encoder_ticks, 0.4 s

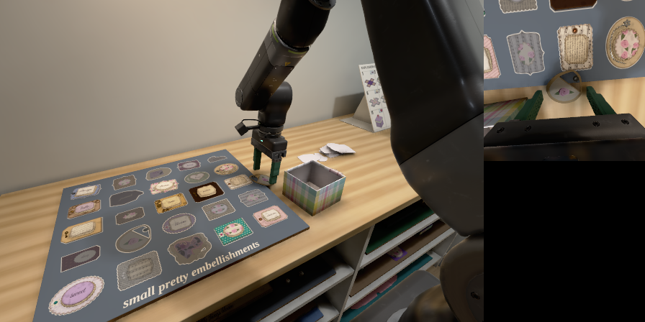R joints 2 48 85 7 47 -96, 569 -60 32, 0 9 -100, 100 -1 0, 78. Torso joints 461. Base. Camera 85 276 403, 77 -41 -49, -48 -88 -1
2069,2598,3014,2131,2584,954,78,461,0,0,2048

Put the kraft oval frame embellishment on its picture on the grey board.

2099,2622,2995,2222,2593,856,78,461,0,0,2048
